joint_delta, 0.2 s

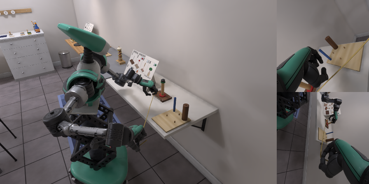R joints 99 107 -75 76 132 -99 -114, 324 -598 261, 43 -1 -90, 10 99 4, 0, tips 17 40 107, 19 52 108, 7 45 63, -10 43 56, -22 42 51. L joints 45 16 -54 125 2 -92 43, 462 -45 152, 31 -5 -95, -90 31 -31, 5, tips 18 -32 107, 18 -61 108, 6 -43 74, -10 -40 66, -21 -39 59. Torso joints 231. Base. Camera 299 -1115 840, 5 85 -52, 100 -8 -4

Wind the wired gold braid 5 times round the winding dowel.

R499495504486497492494500t501512492i502489492m500500500r500500500l501499501 L500499500500500500500501t500500500i500500501m500500499r500500500l500500500 B500500500
